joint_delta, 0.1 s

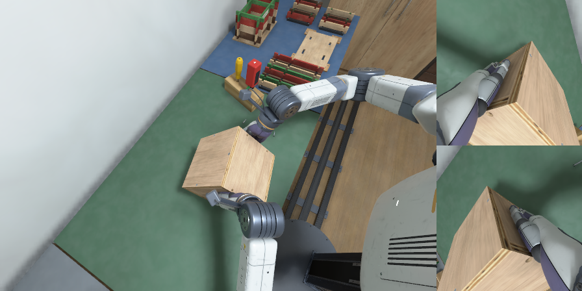R joints 35 47 -47 120 61 -69 128, 477 -79 175, 2 90 -43, 46 -38 -80, 29, tips 54 104 74, 27 143 97, 4 154 102, -18 145 97, -40 123 85. L joints 27 22 -49 127 23 -92 161, 463 -13 176, 41 -81 -42, -25 -54 80, 30, tips 56 -104 75, 26 -143 97, 3 -153 102, -19 -145 97, -40 -123 85. Torso joints 798. Base. Camera 376 175 773, 26 -40 -88, -87 -49 -3

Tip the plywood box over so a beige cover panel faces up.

R429502490575332573557501t503498501i500499501m499502495r500499502l500500500 L446513479536380557436499t502501501i501501501m500501499r500502502l500501500 T501 B500500500
